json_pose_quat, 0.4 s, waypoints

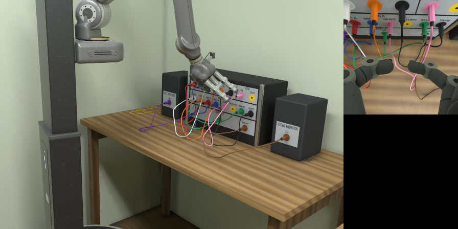R 561 -141 246, 57 10 -81, 18 -98 0, 23, tips 0 -24 157, 30 122 159, 0 22 160, -30 123 159. Camera -420 -1528 599, 47 84 -27, 88 -48 3
{"arm": {"position": [0.561, -0.141, 0.246], "rotation": [0.026, -0.948, -0.088, -0.303], "gripper": 0.023, "thumb": [0.000, -0.024, 0.157], "index": [0.030, 0.122, 0.159], "middle": [0.000, 0.022, 0.160], "ring": [-0.030, 0.123, 0.159]}}

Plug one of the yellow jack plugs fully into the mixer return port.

{"arm": {"position": [0.507, -0.007, 0.231], "rotation": [0.005, -0.973, -0.063, -0.222], "gripper": 0.024, "thumb": [0.000, -0.024, 0.158], "index": [0.030, 0.126, 0.156], "ring": [-0.030, 0.125, 0.156]}}
